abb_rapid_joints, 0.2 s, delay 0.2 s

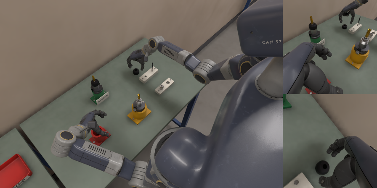R joints 19 44 -25 44 37 -53 -32, 662 -217 65, -1 3 -100, 92 40 0, 58, tips 15 10 124, 24 83 126, 7 83 125, -10 40 66, -21 39 60. L joints 20 21 7 90 49 -106 -28, 443 194 183, -28 -50 -82, -87 50 -1, 81, tips 15 1 124, 23 -95 126, 6 -94 126, -10 -41 66, -22 -39 59. Torso joints 767. Base. Camera 56 350 962, 40 -40 -82, -72 -69 -1
T_ROB_R: MoveAbsJ [18.7,43.9,-25.4,44.1,37.5,-53.0,-31.5], vmax, fine, tool0;
T_ROB_R: g_MoveTo 57.8;
T_ROB_R: Set_thumb [14.8,10.5,124.5];
T_ROB_R: Set_index [23.5,83.4,125.7];
T_ROB_R: Set_middle [6.5,83.0,125.3];
T_ROB_R: Set_ring [-9.9,40.3,65.9];
T_ROB_R: Set_little [-21.4,39.0,59.8];
T_ROB_L: MoveAbsJ [19.8,20.6,7.1,90.3,49.5,-106.3,-27.9], vmax, fine, tool0;
T_ROB_L: g_MoveTo 80.7;
T_ROB_L: Set_thumb [14.5,1.3,124.4];
T_ROB_L: Set_index [23.5,-94.6,125.6];
T_ROB_L: Set_middle [5.7,-94.3,125.6];
T_ROB_L: Set_ring [-9.8,-40.6,66.0];
T_ROB_L: Set_little [-21.7,-39.5,59.3];
Set_torso [766.8];
Set_base [0.0,0.0,0.0];

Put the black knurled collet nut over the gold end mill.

T_ROB_R: MoveAbsJ [16.9,46.5,-24.9,35.6,39.8,-48.2,-37.2], vmax, fine, tool0;
T_ROB_R: g_MoveTo 57.9;
T_ROB_R: Set_thumb [15.0,10.7,124.5];
T_ROB_R: Set_index [23.5,83.3,125.7];
T_ROB_R: Set_middle [6.6,83.3,125.2];
T_ROB_R: Set_ring [-10.0,40.5,65.8];
T_ROB_R: Set_little [-21.4,39.0,59.4];
T_ROB_L: g_MoveTo 80.6;
T_ROB_L: Set_thumb [14.6,1.1,124.4];
T_ROB_L: Set_index [23.4,-95.1,125.5];
T_ROB_L: Set_middle [5.7,-94.5,125.6];
T_ROB_L: Set_ring [-9.8,-40.6,66.2];
T_ROB_L: Set_little [-21.6,-39.5,59.4];
Set_base [-0.1,0.0,0.0];
